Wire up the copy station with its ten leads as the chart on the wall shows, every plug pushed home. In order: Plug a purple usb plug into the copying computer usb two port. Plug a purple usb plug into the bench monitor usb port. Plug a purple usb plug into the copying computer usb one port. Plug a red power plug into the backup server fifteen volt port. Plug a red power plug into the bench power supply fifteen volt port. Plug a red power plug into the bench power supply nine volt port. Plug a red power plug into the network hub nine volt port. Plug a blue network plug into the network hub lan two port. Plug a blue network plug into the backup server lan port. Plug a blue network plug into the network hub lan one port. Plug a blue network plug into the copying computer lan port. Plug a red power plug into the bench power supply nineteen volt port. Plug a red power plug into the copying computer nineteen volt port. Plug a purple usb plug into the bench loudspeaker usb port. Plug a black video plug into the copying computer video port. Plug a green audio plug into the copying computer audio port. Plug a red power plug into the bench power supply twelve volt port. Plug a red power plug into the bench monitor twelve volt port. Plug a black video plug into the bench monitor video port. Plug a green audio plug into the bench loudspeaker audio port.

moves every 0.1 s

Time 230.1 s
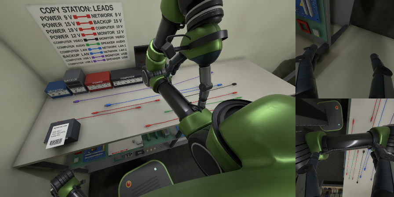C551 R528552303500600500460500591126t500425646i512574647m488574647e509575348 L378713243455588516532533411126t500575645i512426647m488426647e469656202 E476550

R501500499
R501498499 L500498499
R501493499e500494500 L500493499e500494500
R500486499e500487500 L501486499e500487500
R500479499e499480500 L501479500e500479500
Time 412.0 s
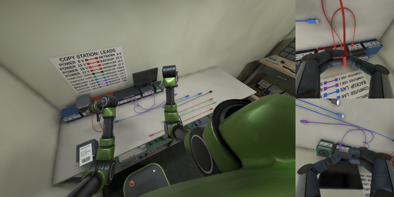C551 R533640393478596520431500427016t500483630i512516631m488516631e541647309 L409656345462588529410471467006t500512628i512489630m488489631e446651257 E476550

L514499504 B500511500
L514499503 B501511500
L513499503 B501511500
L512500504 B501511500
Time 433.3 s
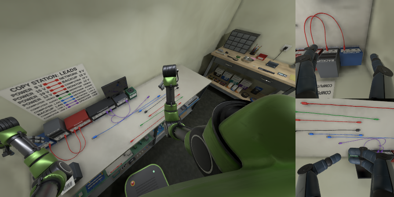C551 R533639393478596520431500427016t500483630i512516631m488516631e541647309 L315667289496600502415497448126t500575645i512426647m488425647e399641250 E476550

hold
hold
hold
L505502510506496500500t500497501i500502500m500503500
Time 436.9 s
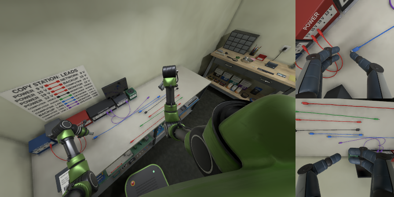C551 R533640394478596520431500427016t500483630i512516631m488516631e541647309 L378700322477594526597525494025t500522645i512479647m488480647e427655241 E476550

hold
B500499496
B500497483
B499493466
B499489450
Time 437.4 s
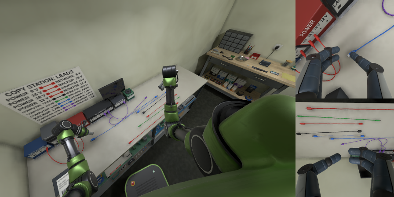C551 R533640394479596520431500427016t500483630i512516631m488516631e542647309 L379700323478594526597525494025t500522645i512479647m488480647e428655242 E476550

B498487440
B498486434
B498486433
B499487439
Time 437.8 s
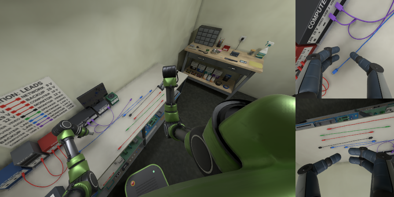C551 R533640393478596520431499427016t500483630i512516631m488516631e540647308 L378699322477594526597525494025t500522645i512479647m488480647e426655241 E476550

B499490450
B499493465
B499496482
B501499488
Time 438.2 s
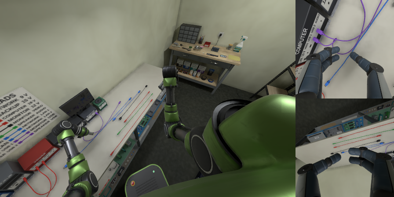C551 R532640393478595520431499427016t500483630i512516631m488516631e540647308 L378699322477594526597525494025t500522645i512479647m488480647e426655241 E476550

B505499479
B509498461
B511496447
B513495437
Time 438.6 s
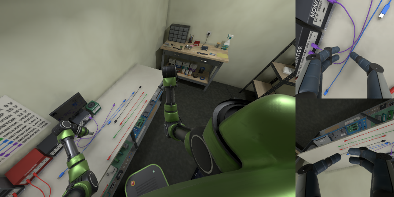C551 R533640394479596520431500427016t500483630i512516631m488516631e542647310 L379700323478594527597525494025t500522645i512479647m488480647e427655243 E476550

B514494433
B514495435
B512496442
B509497455
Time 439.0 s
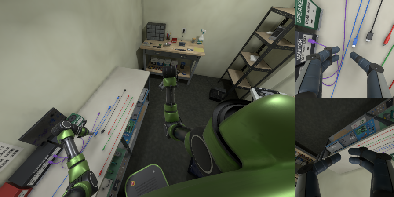C551 R533640393478596520431499427016t500483630i512516631m488516631e540647308 L378699322477594526597525494025t500522645i512479647m488480647e426655240 E476550

B505498472
B502499489
hold
hold
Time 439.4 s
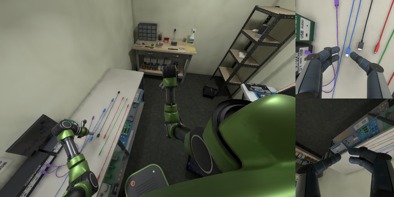C551 R533640393478595520431499427016t500483630i512516631m488516631e540647308 L378699322477594526597525494025t500522645i512479647m488480647e426655241 E476550

hold
hold
hold
hold
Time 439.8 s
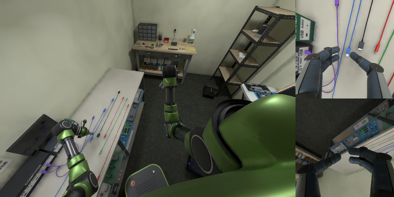C551 R533640394478596520431500427016t500483630i512516631m488516631e541647309 L378700323477594526597525494025t500522645i512479647m488480647e427655241 E476550

hold
hold
L499511499497503499500i500501500m500501500
L498523499493505498500
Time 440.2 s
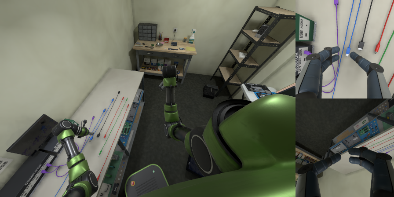C551 R533640394478596520431500427016t500483630i512516631m488516631e541647309 L378701323478594525597524492025t500522645i512480647m488480647e426655242 E476550

L497535500488507496500
L496541501484508493500
L497540501481506490500
L498535501481503489500
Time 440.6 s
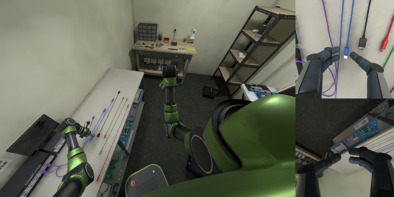C551 R533640394478596520431500427016t500483630i512516631m488516631e541647309 L377713323486598512597516482024t500522645i512480647m488480647e420650250 E476550

L500528500483501490500
L501521499487501491500
L501515498491500494500
L501510497494500496500
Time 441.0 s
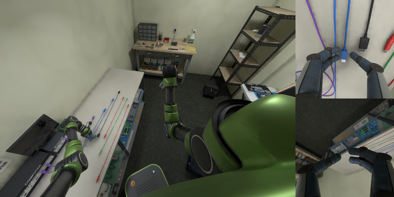C551 R533640393478596520431500427016t500483630i512516631m488516631e541647308 L377722322497600495598502479024t500522645i512480647m488480647e412642261 E476550

L501506498
L501504498498500499500
L501502499
hold
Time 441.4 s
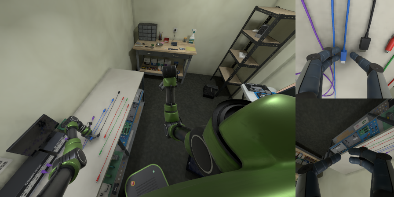C551 R533640393478596520431500427016t500483630i512516631m488516631e541647308 L377723322498600492598500479024t500522645i512480647m488480647e410640264 E476550

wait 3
Li500499500
Lt500496500i500505500m500505500
L500499498
Lt500496500m500505500
Lt500496500i500505500m500505500
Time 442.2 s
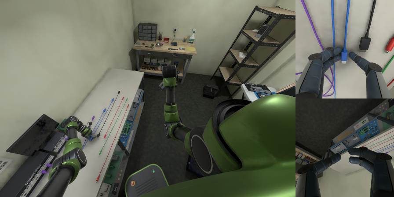C551 R533640393478596520431500427016t500483630i512516631m488516631e541647308 L377723322498600492598500479017t500518645i512484647m488485647e410640264 E476550

Lt500496500i500505500m500505500
Lt500496500i500505500m500505500
Lt500501500i500505500m500501500
Lt500497499i500502499m500503499
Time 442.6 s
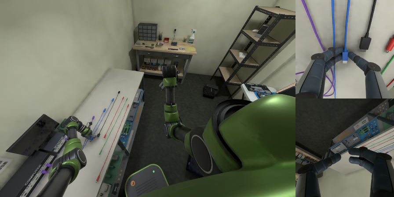C551 R533640393478596520431500427016t500483630i512516631m488516631e541647308 L377723322498600492598500479012t500517646i512488647m488487647e410640264 E476550

Lt500492496i500505497m500506497
Lt500486494i500508496m500509496
Lm500510496
L501499499
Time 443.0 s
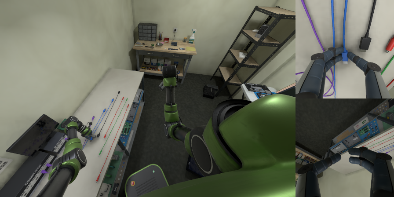C551 R533640393478596520431500427016t500483630i512516631m488516631e541647308 L377723322498600492598500479008t500514644i512489646m488488646e410640264 E476550

Li500508497
hold
hold
L500497499503500501500
L499495499505499503500
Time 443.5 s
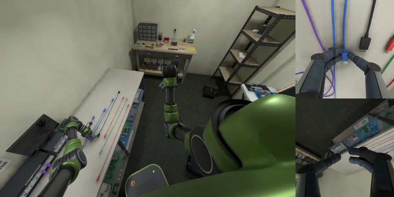C551 R533640393478596520431500427016t500483630i512516631m488516631e541647308 L377723322498600494598501479008t500514644i512489646m488488646e411640263 E476550

L498490497509498506500
L497484493513498508500
L497477485516498511500
L496471476519499513500
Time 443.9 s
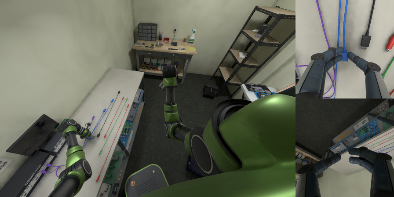C551 R533640393478596520431500427016t500483630i512516631m488516631e541647308 L376718320488599507598513483008t500514644i512489646m488488646e417648253 E476550

L494465464519500516500
L492462452518502519500
L488465440514504521500
L485470432509505522500
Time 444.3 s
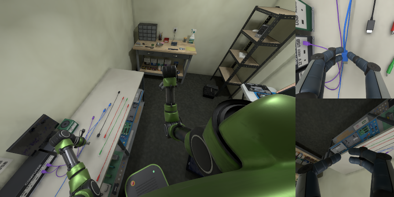C551 R533640393478596520431500427016t500483630i512516631m488516631e541647309 L373708308472593525593532485008t500514644i512489646m488488646e431658233 E476550

L483477427503506521500
L482483425497507520500
L483487424493508519500
L483489423489508518500
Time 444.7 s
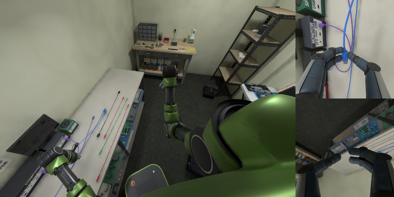C551 R533640394478596520431500427016t500483630i512516631m488516631e540647309 L366701282453583529581554477008t500514644i512489646m488488646e444660219 E476550

L484490422486509516500
L484491422483511514500
L484493422480512511500
L485495422477513508500
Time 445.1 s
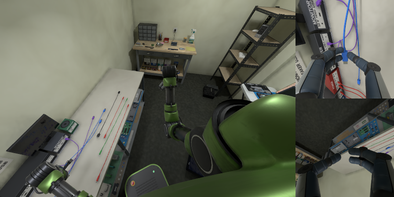C551 R532640394478596520431500427016t500483630i512516631m488516631e540647309 L361698261444580522570560461008t500514644i512489646m488488646e454660213 E476550

L486497422474514503500
L487499422473516499500
L486501425474518494500
L486502428475520490500
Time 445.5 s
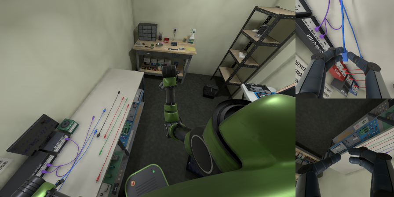C551 R532640394478596520431500427016t500483630i512516631m488516631e540647309 L356697233447584509558544431008t500514644i512489646m488488647e456659214 E476550

L486503433478521485500
L487503437481522482500
L487502441484522479500
L488500443487522478500
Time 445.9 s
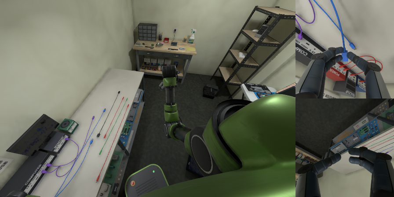C551 R532640394478596520431500427016t500483630i512516631m488516631e540647309 L352699213466594502544518412008t500514644i512489646m488488647e449660217 E476550

L490498447490521478500
L493497452492519479500
L495496461494516482500
L497496469496512486500
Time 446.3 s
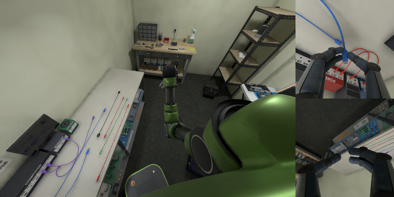C551 R533640394478596520431500427016t500483630i512516631m488516631e541647309 L351698199487599499527503404008t500514644i512489646m488488647e438660218 E476550

L498496480
hold
L501499496499501499500
hold
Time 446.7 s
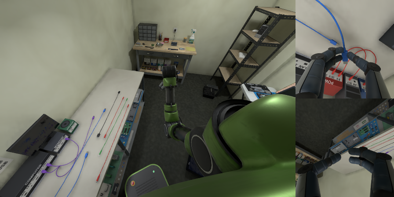C551 R533640394478596520431500427016t500483630i512516631m488516631e541647309 L350697195493600498523500403008t500514644i512489646m488488647e435659217 E476550

hold
hold
B498502500
B491506500
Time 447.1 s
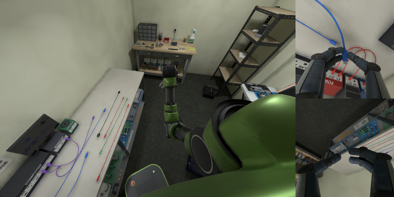C551 R532640394478596520431500427016t500483630i512516631m488516631e540647309 L350697195492600498523500403008t500514644i512489646m488488647e435659217 E476550

B482513500
B472520500
B463527500
B456532499
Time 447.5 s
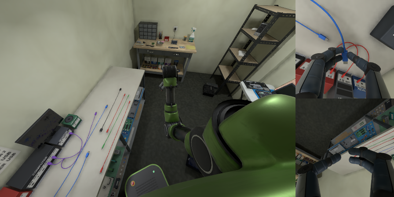C551 R533640392478596520431499427016t500483630i512516631m488516631e541647310 L350697194492600498523500403008t500514644i512489646m488488647e435659218 E476550

B451536499
B448539500
B446540500
B446540500
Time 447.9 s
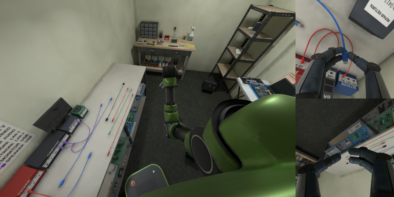C551 R533640394478596520431500427016t500483630i512516631m488516631e541647309 L350697195492600498523500403008t500514644i512489646m488488647e435660217 E476550

B448538499
B452535500
B458531500
B465526500
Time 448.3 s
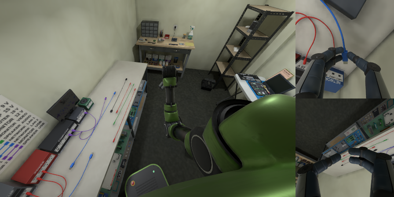C551 R533639395478595520431500427016t500483630i512516631m488516631e541647313 L350698196493600498523500403008t500514644i512489646m488488647e435660221 E476550

B473520499
B482513500
hold
hold
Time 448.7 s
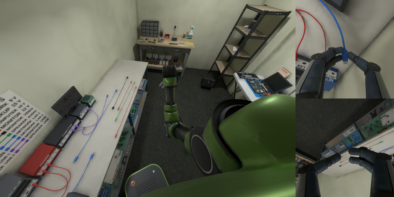C550 R533639395478595521431500427016t500483630i512516631m488516631e541647311 L351698197493600499523500403008t500514644i512489646m488488647e435660219 E476550

hold
hold
hold
L500500496
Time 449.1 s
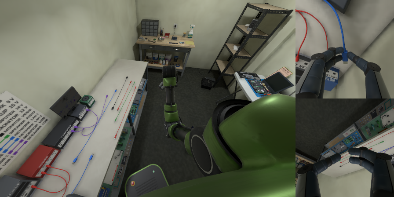C551 R532640394478596520431500427016t500483630i512516631m488516631e540647308 L350697195492600498523500403008t500514644i512489646m488488647e435659216 E476550

hold
hold
hold
hold
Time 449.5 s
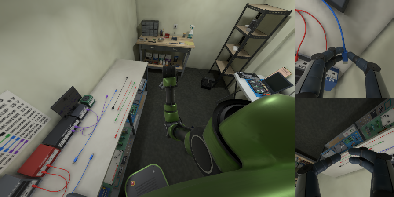C551 R533640394478596520431500427016t500483630i512516631m488516631e541647309 L350697196493600498523500403008t500514644i512489646m488488647e435659217 E476550

hold
hold
hold
L494500500501505500500
